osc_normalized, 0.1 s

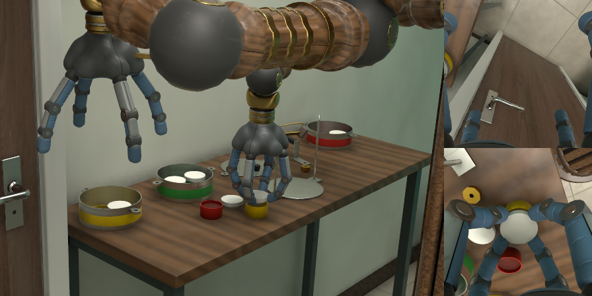R 452 -15 55, 0 0 -100, -26 97 0, 46, tips 0 -31 178, 33 0 178, 0 34 179, -33 0 178. L 414 501 322, 0 0 -100, -96 29 0, 195, tips 0 110 179, 110 0 179, 0 -110 179, -110 0 179. Camera -506 1327 711, 59 -74 -32, -77 -63 4

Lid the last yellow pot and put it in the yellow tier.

[-0.003, -0.006, -0.026, 0.000, 0.000, 0.000, 0.68, 0.000, 0.000, 0.000, 0.000, 0.000, 0.000, 0.000, 0.000, 0.000, 0.000, 0.000, 0.000, 0.000, 0.000, 0.000, 0.000, 0.000, 0.000, -1.00, 0.000, 0.000, 0.000, 0.000, 0.000, 0.000, 0.000, 0.000, 0.000, 0.000, 0.000, 0.000]
